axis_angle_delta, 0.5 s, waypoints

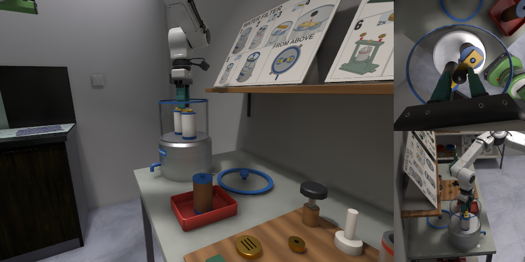R 863 5 263, -1 0 -100, -72 -69 1, 37. Camera 522 -630 321, 52 83 -22, 84 -53 -3

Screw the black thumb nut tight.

position: 0.0 0.0 0.0; rotation: 0.01 0.00 1.00 62.3
